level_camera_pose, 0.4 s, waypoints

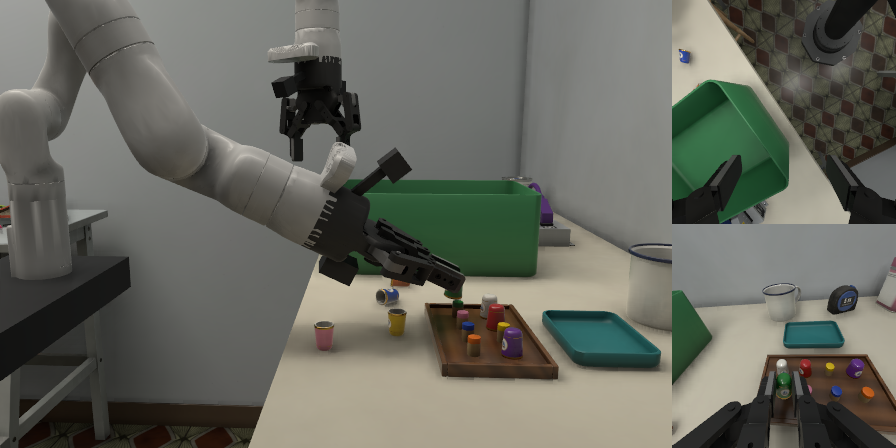R 111 169 620, 89 44 7, 3 10 -99, 17. L -27 66 957, 1 100 -8, -80 5 60, 85. Camera 232, 0 19 98, 100 0 0
R528542405589544507503510401017 L493516489501600492420505560085

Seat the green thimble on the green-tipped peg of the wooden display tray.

R529543407591541506506500400010
